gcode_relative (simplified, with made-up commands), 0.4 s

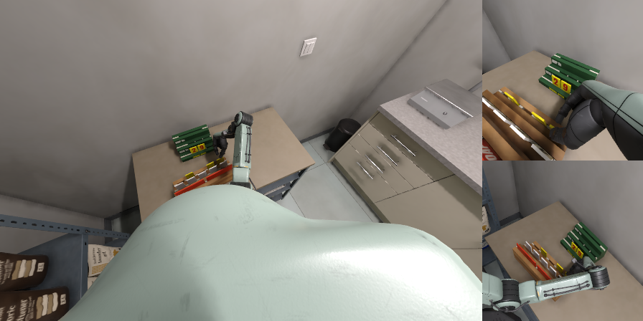R 592 -52 114, -42 33 -85, 87 42 -26, 2, tips 25 30 149, 27 60 147, 7 43 87, -12 40 81. Camera 92 -21 889, 46 -15 -87, -31 -95 0

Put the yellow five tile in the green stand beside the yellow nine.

G91 G1 X-3.5 Y-3.5 Z-4.1 A0.6 B0.6 C-8.2 S1.9
